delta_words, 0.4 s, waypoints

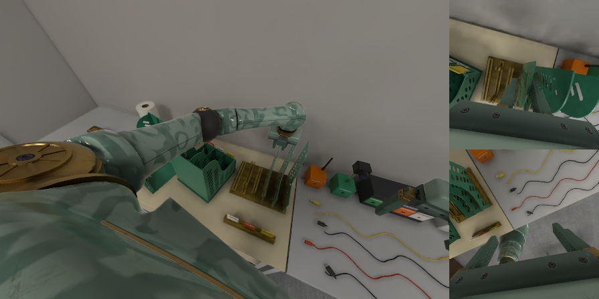R 415 354 94, 0 100 0, 81 0 -59, 110. L 243 491 460, 11 97 23, 92 -1 -38, 28. Base. Head 36 48. Camera 740, 0 74 67, 100 0 0

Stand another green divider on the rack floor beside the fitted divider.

R right 0 L down 1 tipaway 0 close 28 B500500500
